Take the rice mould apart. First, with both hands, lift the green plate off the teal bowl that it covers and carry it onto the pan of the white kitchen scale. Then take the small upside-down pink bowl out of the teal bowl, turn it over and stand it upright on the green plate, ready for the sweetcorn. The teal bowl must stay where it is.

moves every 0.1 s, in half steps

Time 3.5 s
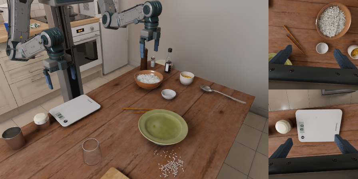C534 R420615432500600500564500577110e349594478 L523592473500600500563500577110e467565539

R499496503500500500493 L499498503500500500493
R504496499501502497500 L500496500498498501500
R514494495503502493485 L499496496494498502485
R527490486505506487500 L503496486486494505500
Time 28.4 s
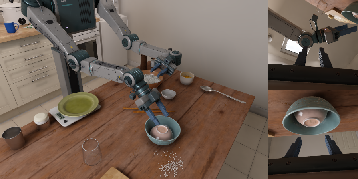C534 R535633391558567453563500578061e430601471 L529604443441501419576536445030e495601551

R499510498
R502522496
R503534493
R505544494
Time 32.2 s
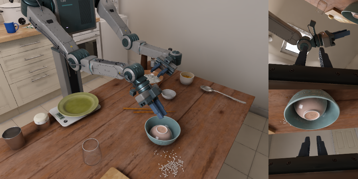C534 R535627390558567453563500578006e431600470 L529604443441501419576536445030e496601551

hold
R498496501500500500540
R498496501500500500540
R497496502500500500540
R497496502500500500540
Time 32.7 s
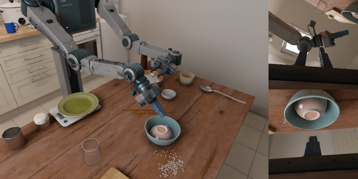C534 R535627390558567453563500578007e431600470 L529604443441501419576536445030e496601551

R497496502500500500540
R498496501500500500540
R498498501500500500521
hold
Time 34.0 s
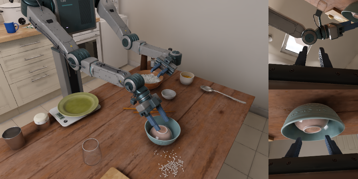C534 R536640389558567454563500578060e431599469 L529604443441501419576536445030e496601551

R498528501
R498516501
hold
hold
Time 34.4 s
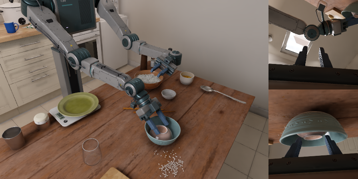C534 R536644389558567454563500578060e431598469 L529604443441501419576536445030e496601551

hold
R495498503500500500484
hold
hold
R498496504
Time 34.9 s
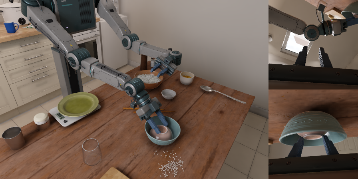C534 R536644389558567453563500578050e431598469 L529604443441501419576536445030e496601551

hold
hold
R497500502500500500494
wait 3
R497496502
R497492502
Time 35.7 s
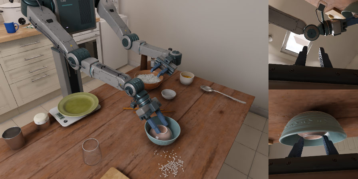C534 R536644389558567453563500578050e431598469 L529604443441501419576536445030e496601551

R497480502
R497464502
R495444503
R495432506
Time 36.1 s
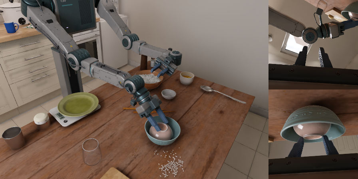C534 R536639389558567454563500578050e431599469 L529604442441501419576536445030e496601551

R495428506
R495432506
R496444505
R496458505
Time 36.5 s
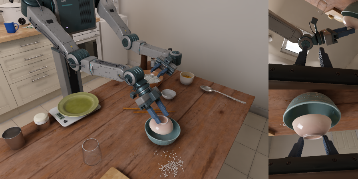C534 R535630390558567454563500578050e431600470 L529604443441501419576536445030e496601551

R498474504
hold
hold
hold
hold
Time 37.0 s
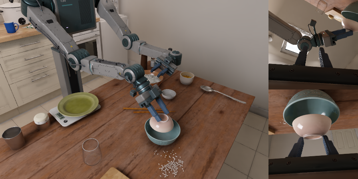C534 R535628390558567454563500578050e431600470 L529604443441501419576536445030e496601551

R496486505 L498494504
R494476509503500498500 L497490502496498498500
R490456517507496496500 L498480501491498497500
R485436525514492493500 L499468498484494494500
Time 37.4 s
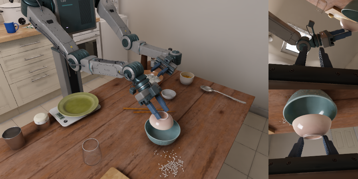C534 R535624391559567455562498578050e430600470 L529603442442499419576534445030e495601551

R478410535521488488500 L501452497476492490500
R473390542529484485500 L501438494468490485500
R469378550534480482500 L501426494462488483500
R467372554537478480500 L502420492459486482500
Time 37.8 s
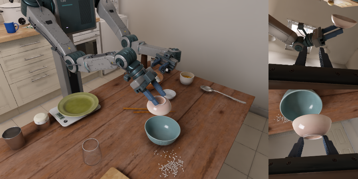C534 R531608398567568471554481582050e427602468 L529594441446490417581518445030e494602551

R466368557540476480500 L502418492456484481500
R466366557540476480500 L503416493456484481500
R464364558540476480500 L503416493455486480500
R464366558540476480500 L503414493455486480500
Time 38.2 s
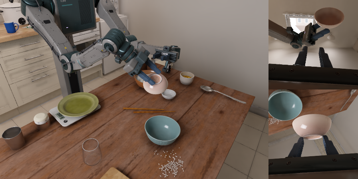C534 R526588406577564494541458581050e424599462 L530581440451475417587496450030e493603550

R464364558540476480500 L501414494455486480500
R463362556540476480500 L502416496456484481500
R462362557539476479500 L502416496456484481500
R460364556539478479500 L502416496456486481500
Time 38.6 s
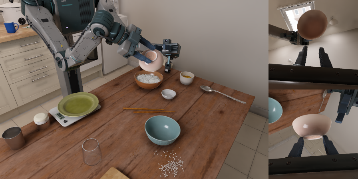C534 R520567415582554517525438574050e422594455 L531568438454461421589476461030e493600547

R465374552535478481500 L501422497459486482500
R468386546532480483500 L500430500465488485500
R476410536525484488500 L500446500472490487500
R482434527520490491500 L501460502480494492500
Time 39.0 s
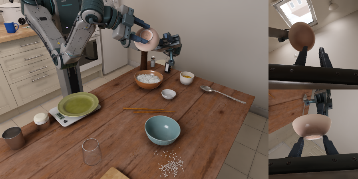C534 R515551421584543534513424564050e421588449 L531558437455450426588462472030e493596544

R488460518 L499476503
hold
hold
L498496504
hold
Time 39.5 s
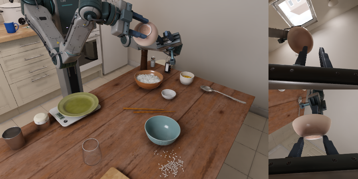C534 R514547423584540537510422561050e420587448 L531556437455448427588460474030e494594543

R499496503
hold
hold
R501496504 L499496506
R502496506
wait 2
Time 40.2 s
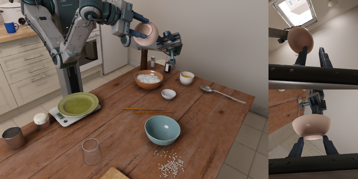C534 R515547423584540537511422561050e420587449 L531556437455448427588460474030e494594544

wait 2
L494492499
L493488493
L486480483
L479474473
